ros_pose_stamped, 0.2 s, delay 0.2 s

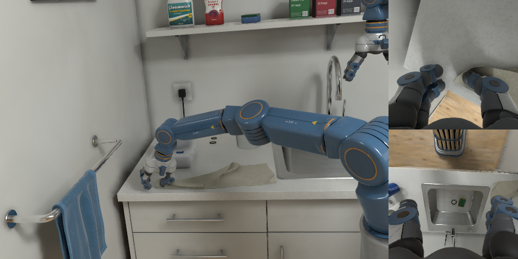R 441 73 1279, 0 0 -100, 0 100 0, 115, tips 0 -72 116, 15 70 117, -15 70 117. L 451 767 939, 26 36 -90, 40 -89 -24, 29, tips 0 27 116, 15 -25 118, -15 -25 118. Camera -790 423 1514, 94 15 -30, 13 -99 -8
right_pose: {position: {x: 0.4413, y: 0.0727, z: 1.2791}, orientation: {x: 0.000, y: -1.000, z: 0.000, w: 0.000}}
right_gripper: {position: 0.1146}
right_thumb: {thumb_x: 0.0000, thumb_y: -0.0716, thumb_z: 0.1158}
right_index: {index_x: 0.0153, index_y: 0.0704, index_z: 0.1174}
right_middle: {middle_x: -0.0153, middle_y: 0.0704, middle_z: 0.1174}
left_pose: {position: {x: 0.4507, y: 0.7666, z: 0.9394}, orientation: {x: -0.956, y: -0.183, z: -0.167, w: 0.155}}
left_gripper: {position: 0.0292}
left_thumb: {thumb_x: 0.0000, thumb_y: 0.0266, thumb_z: 0.1159}
left_index: {index_x: 0.0153, index_y: -0.0254, index_z: 0.1175}
left_middle: {middle_x: -0.0151, middle_y: -0.0251, middle_z: 0.1176}

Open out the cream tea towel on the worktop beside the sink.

right_pose: {position: {x: 0.4414, y: 0.0733, z: 1.2790}, orientation: {x: 0.000, y: -1.000, z: 0.000, w: 0.000}}
left_pose: {position: {x: 0.4522, y: 0.7755, z: 0.9723}, orientation: {x: -0.945, y: -0.216, z: -0.180, w: 0.167}}
left_gripper: {position: 0.0251}
left_thumb: {thumb_x: 0.0000, thumb_y: 0.0250, thumb_z: 0.1149}
left_index: {index_x: 0.0154, index_y: -0.0236, index_z: 0.1166}
left_middle: {middle_x: -0.0151, middle_y: -0.0234, middle_z: 0.1167}
